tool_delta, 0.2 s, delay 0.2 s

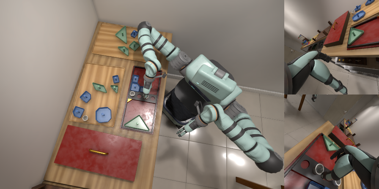R 57 868 293, 0 100 -1, -36 0 -93, 30, tips 12 10 105, 13 68 105, 5 37 62. L 265 826 77, 0 100 0, 77 0 64, 81, tips 13 10 103, 18 -89 104, 3 -90 105. Base. Camera 978, 3 95 31, 100 -3 0

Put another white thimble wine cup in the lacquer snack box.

R501501486500500500501t500500500i500500500m500500500
